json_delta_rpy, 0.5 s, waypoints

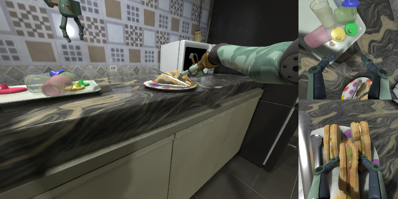R 645 -2 45, 52 67 -53, 79 -61 0, 19, tips 0 -15 96, 0 14 96. L 447 373 189, 26 26 -93, 96 6 29, 46, tips 0 29 97, 0 -28 97. Camera 127 25 103, 91 24 -33, 25 -97 0

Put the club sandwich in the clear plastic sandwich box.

{"right": {"position": {"x": -0.5, "y": -0.2, "z": 57.3}, "rotation": {"roll": 0.0, "pitch": -0.1, "yaw": 0.0}, "grip": 0.03, "thumb": {"thumb_x": 0.0, "thumb_y": 3.5, "thumb_z": -0.9}, "index": {"index_x": 0.0, "index_y": -4.4, "index_z": -1.0}}, "left": {"position": {"x": -0.2, "y": 0.1, "z": 0.0}, "thumb": {"thumb_x": 0.0, "thumb_y": -0.2, "thumb_z": 0.0}, "index": {"index_x": 0.0, "index_y": -0.3, "index_z": 0.0}}}
